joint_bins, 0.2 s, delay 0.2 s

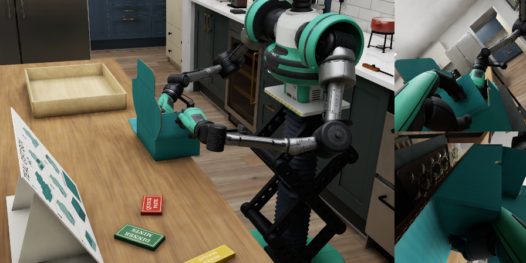R joints 19 42 -34 109 53 -37 -75, 523 -113 871, 77 0 -64, -1 100 -1, 0, tips 16 40 124, 22 52 126, 5 51 124, -12 50 120, -27 50 108. L joints 21 37 -18 92 121 -70 -80, 453 109 953, 7 -72 -69, -7 68 -73, 29, tips 15 -25 124, 23 -68 125, 6 -71 125, -10 -40 66, -22 -39 59. Torso joints 293. Base. Camera 930 1478 1552, -32 -87 -39, -94 34 2

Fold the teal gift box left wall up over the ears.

128 128 128 128 128 128 128 0 128 128 128 128 128 128 128 128 128 128 128 128 128 128 128 130 132 121 136 114 137 136 99 128 128 128 128 127 128 128 128 128 128 128 128 128 128 128 128 128 128 128
